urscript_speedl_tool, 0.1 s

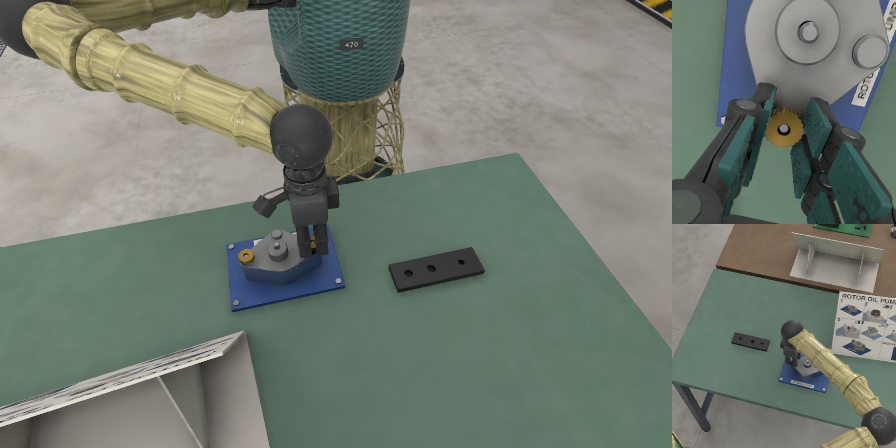R -56 585 437, 0 100 -1, -15 1 99, 24. Camera 664, -2 78 63, 100 2 0

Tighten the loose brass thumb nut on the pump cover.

speedl(in_tool([-0.001, 0.001, 0.009, -0.07, 0.05, 0.23]), a=5)
rq_move(227)
